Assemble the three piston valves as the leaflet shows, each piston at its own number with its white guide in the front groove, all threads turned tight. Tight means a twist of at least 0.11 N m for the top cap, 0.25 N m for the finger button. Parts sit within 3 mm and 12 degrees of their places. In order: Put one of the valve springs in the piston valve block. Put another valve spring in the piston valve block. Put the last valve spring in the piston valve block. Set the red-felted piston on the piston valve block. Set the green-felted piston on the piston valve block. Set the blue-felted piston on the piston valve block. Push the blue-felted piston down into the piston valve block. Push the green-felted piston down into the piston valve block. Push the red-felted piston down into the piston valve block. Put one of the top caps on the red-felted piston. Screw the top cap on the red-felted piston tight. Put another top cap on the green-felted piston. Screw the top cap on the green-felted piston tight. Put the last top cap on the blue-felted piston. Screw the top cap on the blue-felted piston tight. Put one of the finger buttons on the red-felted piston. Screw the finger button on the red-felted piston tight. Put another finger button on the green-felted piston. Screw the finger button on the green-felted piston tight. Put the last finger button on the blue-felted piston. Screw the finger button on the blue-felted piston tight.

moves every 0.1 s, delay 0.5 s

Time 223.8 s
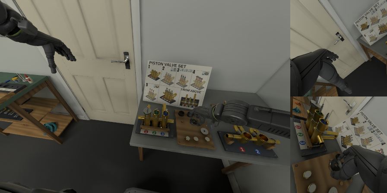C543 R559610325500600500458500591022t513516605i513563605m505537555r492534549l482534545e622546255 L423545340500600500485500401080t513510603i518411604m503410605r489410602l476412586e378532262

R439476509500495501500e457479540
R445484508500496501500e461484534
R454493506501496501500e466492528
R469504503501497501500
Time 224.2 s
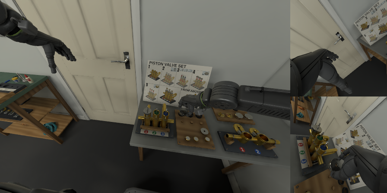C543 R541596328500600500454500589022t513516605i513563605m505537553r492535548l482535543e613538269 L423545340500600500485500401080t513510603i518411604m503410605r489410602l476412586e378532262

R482513501501497501500
R493517500
R498516499
R501511499
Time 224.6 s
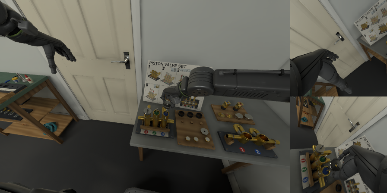C543 R521589331500600499450501586022t513516605i513563605m505538552r491536547l482535543e600532281 L423545340500600500485500401080t513510603i518411604m503410605r489410602l476412586e378532262

hold
hold
hold
hold
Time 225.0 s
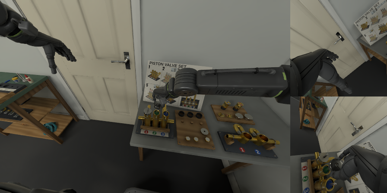C543 R514593332500600500447500585022t513516605i513563605m505538552r491536547l482535543e596535284 L423545340500600500485500401080t513510603i518411604m503410605r489410602l476412586e378532262

hold
hold
hold
R502499498
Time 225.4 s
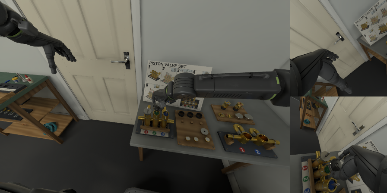C543 R514595332500600500447500585022t513516605i513563605m505538552r491536547l482535543e596536285 L423545340500600500485500401080t513510603i518411604m503410605r489410602l476412586e378533262

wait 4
R500502500
R500504501
R500507501t502513498i500488498
R501508500
R501508499
R501507499
